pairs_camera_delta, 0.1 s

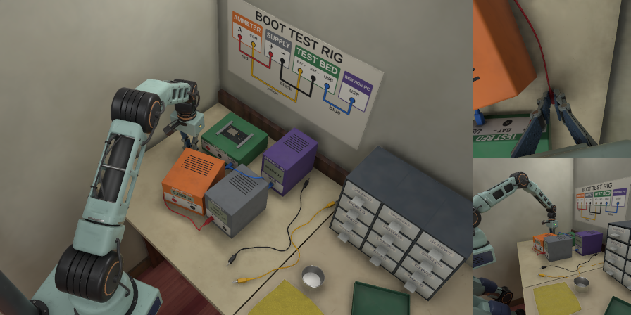R -161 -22 1496, -1 64 77, -88 -37 30, 10. Base. Camera 1902, 1 -64 -76

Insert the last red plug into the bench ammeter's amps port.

position x=-6 y=-11 z=-18 rotation rx=-0.1 ry=-0.1 rz=+0.1 grip=-10
